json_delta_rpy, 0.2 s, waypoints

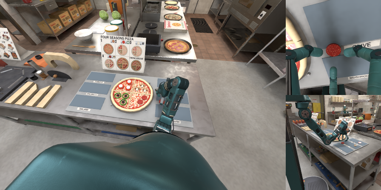R 501 62 52, -1 0 -100, -41 -91 0, 52, tips 0 -34 140, 30 17 139, -29 17 139. Base. Head 25 55. Camera 95 31 650, 52 24 -82, 43 -90 0

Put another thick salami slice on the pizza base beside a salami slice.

{"arm": {"position": {"x": -0.4, "y": 0.9, "z": -6.1}, "thumb": {"thumb_x": 0.0, "thumb_y": -0.1, "thumb_z": 0.0}, "index": {"index_x": 0.1, "index_y": 0.3, "index_z": 0.1}, "middle": {"middle_x": -0.1, "middle_y": 0.4, "middle_z": 0.1}}}
